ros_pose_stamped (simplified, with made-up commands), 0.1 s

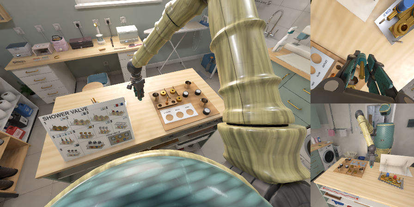R 723 -73 1004, -1 -1 -100, 94 35 -1, 23. Base. Head -16 50. Camera 125 -22 1615, 61 -17 -77, -27 -96 0
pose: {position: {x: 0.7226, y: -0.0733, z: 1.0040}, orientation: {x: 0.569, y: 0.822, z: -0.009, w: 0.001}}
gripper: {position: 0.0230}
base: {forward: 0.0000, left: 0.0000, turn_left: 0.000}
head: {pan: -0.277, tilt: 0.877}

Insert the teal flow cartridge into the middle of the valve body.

pose: {position: {x: 0.7414, y: -0.0113, z: 1.0035}, orientation: {x: 0.569, y: 0.822, z: -0.005, w: 0.002}}
gripper: {position: 0.0134}
